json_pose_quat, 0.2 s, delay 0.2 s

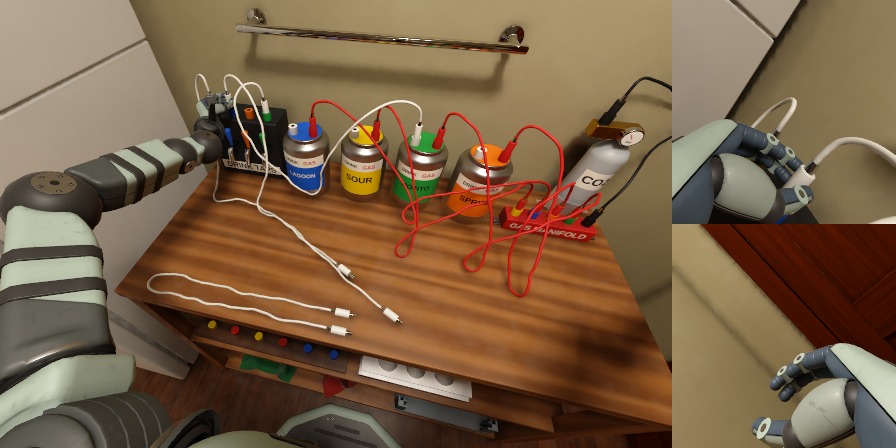R 496 -557 299, 98 -14 15, -16 -98 9, 26, tips 12 20 104, 20 59 105, 5 58 105, -8 34 55. L 757 457 232, 96 -26 -6, -26 -97 -1, 12, tips 14 -26 105, 21 -51 106, 5 -51 104, -8 -36 47. Base. Head 13 50. Camera 129 18 583, 62 15 -77, 23 -97 0
{"right": {"position": [0.496, -0.557, 0.299], "rotation": [0.089, 0.651, -0.017, 0.754], "gripper": 0.026, "thumb": [0.012, 0.020, 0.104], "index": [0.020, 0.059, 0.105], "middle": [0.005, 0.058, 0.105], "ring": [-0.008, 0.034, 0.055]}, "left": {"position": [0.757, 0.457, 0.232], "rotation": [0.086, 0.721, -0.099, 0.680], "gripper": 0.012, "thumb": [0.014, -0.026, 0.105], "index": [0.021, -0.051, 0.106], "middle": [0.005, -0.051, 0.104], "ring": [-0.008, -0.036, 0.047]}, "base": [0.000, 0.000, 0.000], "head": [0.230, 0.872]}

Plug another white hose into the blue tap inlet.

{"right": {"rotation": [0.088, 0.651, -0.018, 0.754]}, "left": {"rotation": [0.086, 0.721, -0.099, 0.681], "gripper": 0.025, "thumb": [0.013, -0.020, 0.104], "index": [0.020, -0.057, 0.106], "middle": [0.005, -0.058, 0.105], "ring": [-0.008, -0.035, 0.051]}, "head": [0.227, 0.872]}
